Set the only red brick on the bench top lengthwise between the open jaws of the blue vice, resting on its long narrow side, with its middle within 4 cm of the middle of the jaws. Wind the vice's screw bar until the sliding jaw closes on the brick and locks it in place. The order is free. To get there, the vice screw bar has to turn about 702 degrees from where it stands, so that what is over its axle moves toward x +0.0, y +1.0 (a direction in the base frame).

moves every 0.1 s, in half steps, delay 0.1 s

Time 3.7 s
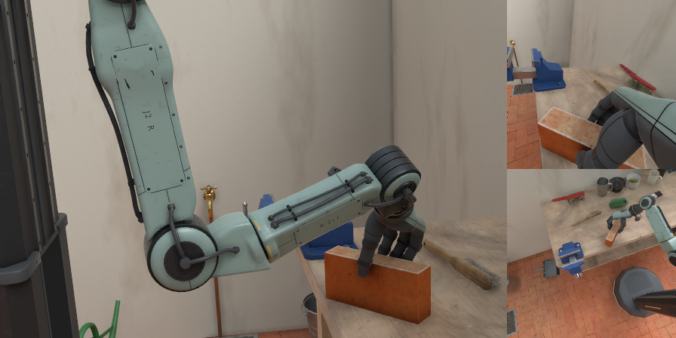C512 R553603533471592525566500575049t520520649i527589650m505589650r484589646e471571474

Rt500505500i500501500m500501500r500495500
R498500499500500500500t500505500m500501500r499500500
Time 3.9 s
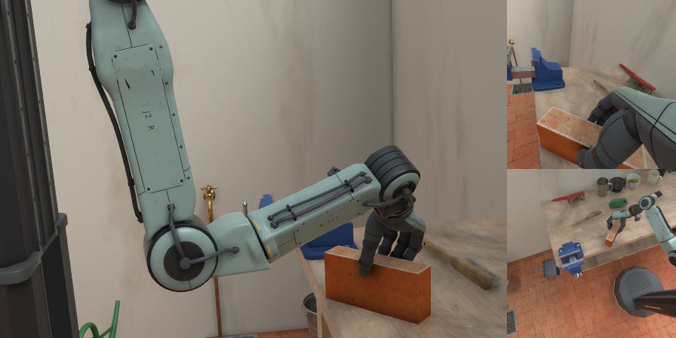C512 R553603533472593525567500574046t520523649i528588650m505587650r484587646e471571474

Rt500508499i500495500m500496499r500498499
Rt501521495i500487498m500492498r500496499
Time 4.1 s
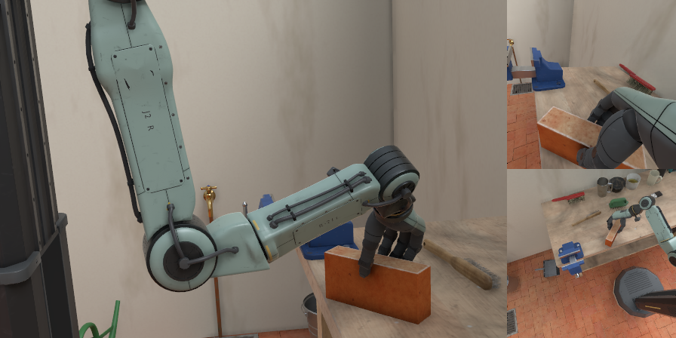C512 R553603533472593525567500575046t520524649i527589650m505589650r483588646e471571474

Rt503533490i500480495m500488496r501494499
Rt503534490i499481495
Rt503536489i499480495m500488497
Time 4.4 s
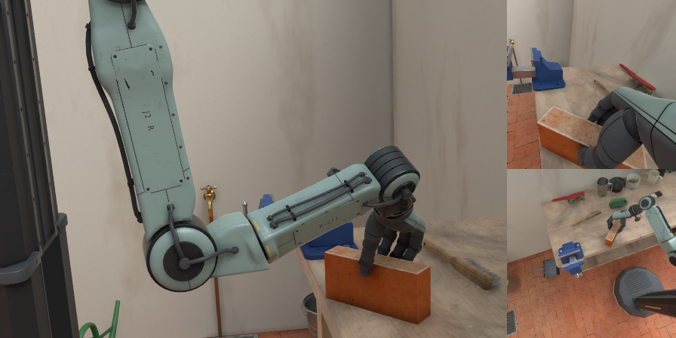C512 R553603533472593525567500575043t520525649i527587650m505587650r484587645e471571474

Rr500495499
hold
